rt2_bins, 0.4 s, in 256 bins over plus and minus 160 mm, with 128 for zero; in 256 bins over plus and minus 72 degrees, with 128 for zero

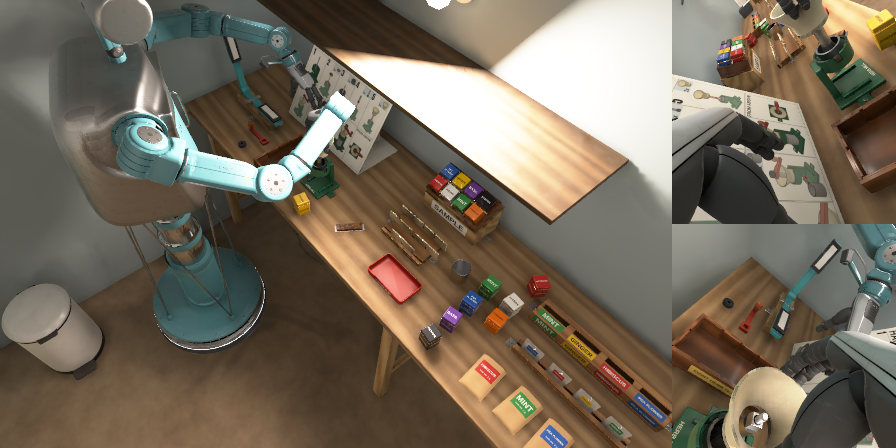R 508 -58 1014, 0 0 -100, -14 99 0, 84, tips 15 -3 124, 24 97 125, 7 96 125. L 540 201 953, 0 -1 -100, -50 86 0, 96, tips 15 12 123, 21 -106 124, 4 -106 125. Base. Camera 188 -1109 2069, 20 56 -81, 94 -34 -1

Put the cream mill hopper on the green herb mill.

0 128 128 104 128 128 128 71 128 128 128 128 128 128 128 128 128 128 128 128 128 128 128 0 128 128 128 128 128 128 128 128 128 128 128 128
